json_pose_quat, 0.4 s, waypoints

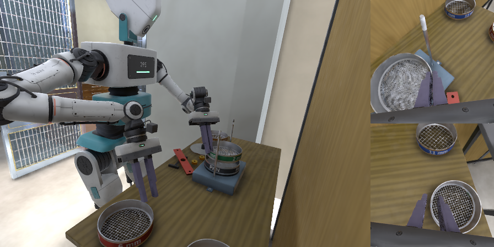R 400 -331 840, 40 -19 -90, -44 -90 0, 26. L 501 -34 890, 39 -41 -83, -72 -69 0, 4. Base. Camera 657 -741 1224, -34 89 -30, 92 38 7
{"right": {"position": [0.400, -0.331, 0.840], "rotation": [0.051, 0.949, -0.221, 0.221], "gripper": 0.026}, "left": {"position": [0.501, -0.034, 0.890], "rotation": [0.116, 0.880, -0.375, 0.269], "gripper": 0.004}, "base": [0.000, 0.000, 0.000]}

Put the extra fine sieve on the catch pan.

{"right": {"position": [0.401, -0.331, 0.834]}, "left": {"position": [0.501, -0.035, 0.887], "rotation": [0.115, 0.879, -0.375, 0.270], "gripper": 0.000}}
